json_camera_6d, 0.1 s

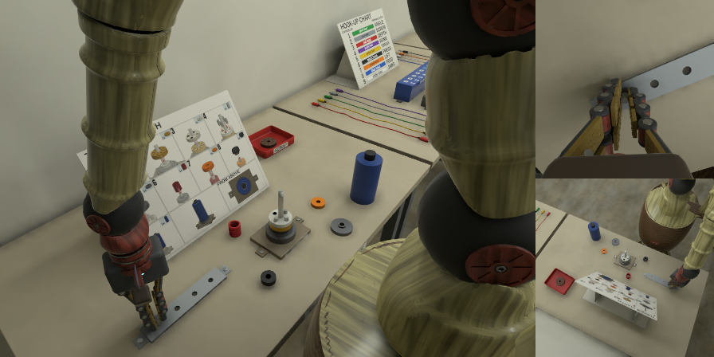R -216 262 669, 2 80 60, 89 -29 36, 8. Base. Camera 638, -2 -80 -60
{"arm": {"position": [-0.216, 0.262, 0.669], "rotation": [-0.462, -0.528, 0.713, 0.887, -0.291, 0.360], "gripper": 0.008}, "base": [0.000, 0.000, 0.000]}

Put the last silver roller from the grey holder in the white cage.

{"arm": {"position": [-0.215, 0.242, 0.655], "rotation": [-0.462, -0.527, 0.713, 0.887, -0.290, 0.360], "gripper": 0.000}, "base": [0.000, 0.000, 0.000]}
